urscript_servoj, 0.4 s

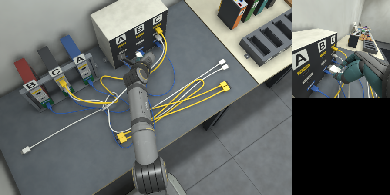R joints 2 16 -22 89 -29 32 99, 572 -248 183, 62 2 -79, 3 -100 0, 6, tips 15 26 104, 13 52 105, 6 38 52. Torso joints 443. Base. Camera 91 40 1127, 32 -21 -92, -55 -84 0
servoj([0.0418, 0.2807, -0.3876, 1.5588, -0.5106, 0.5646, 1.7303])
rq_move(235)
set_thumb([0.015, 0.026, 0.104])
set_index([0.013, 0.052, 0.105])
set_middle([0.006, 0.038, 0.052])
set_torso([0.443])
set_base([0.000, 0.000, 0.0000])

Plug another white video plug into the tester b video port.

servoj([0.1637, 0.5674, -0.3834, 1.3422, -0.3916, 0.4930, 1.6959])
rq_move(255)
set_thumb([0.017, 0.053, 0.092])
set_index([0.018, 0.026, 0.092])
set_middle([0.006, 0.038, 0.053])
set_base([0.000, 0.000, -0.0001])
